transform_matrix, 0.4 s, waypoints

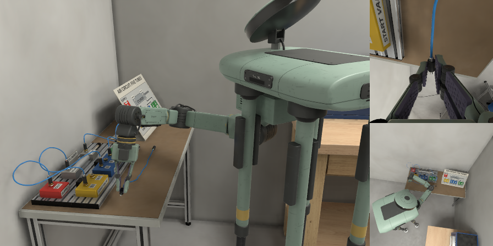R 301 504 875, -19 22 -96, -42 -90 -13, 13. Base. Camera -723 735 1462, 86 -40 -33, -43 -90 -2
matrix: 0.889 -0.418 -0.185 0.301 -0.377 -0.900 0.220 0.504 -0.259 -0.126 -0.958 0.875; gripper: 0.013
base: 0.000 0.000 0.000

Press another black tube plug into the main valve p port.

matrix: 0.996 -0.075 0.045 0.342 -0.085 -0.941 0.329 0.501 0.017 -0.331 -0.943 0.932; gripper: 0.000
